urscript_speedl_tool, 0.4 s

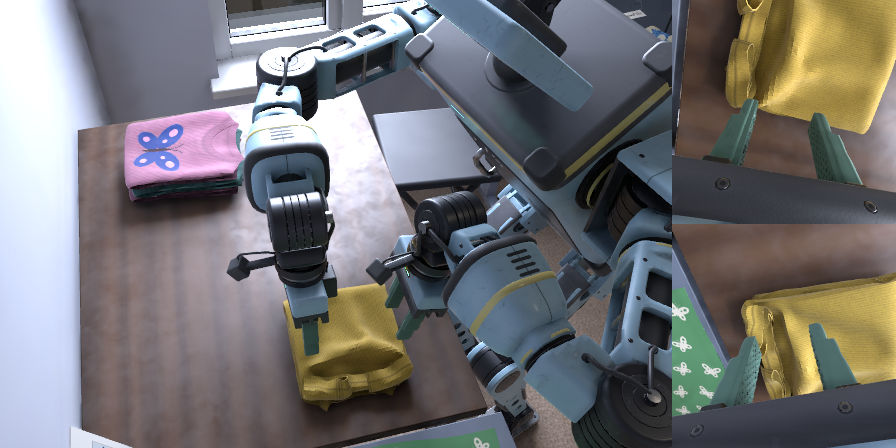R -38 886 549, 4 98 -18, -23 19 96, 44. L 97 888 580, -25 97 -6, -24 0 97, 46. Base. Camera 985, 0 76 65, 100 0 0

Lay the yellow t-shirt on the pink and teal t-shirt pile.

speedl(in_tool([0.000, 0.155, -0.007, -0.25, 0.00, -0.01]), a=5) # right
rq_move(153) # right
speedl(in_tool([-0.004, 0.153, 0.022, 0.00, 0.00, 0.00]), a=5) # left
rq_move(148) # left
set_base([0.000, 0.000, 0.000])
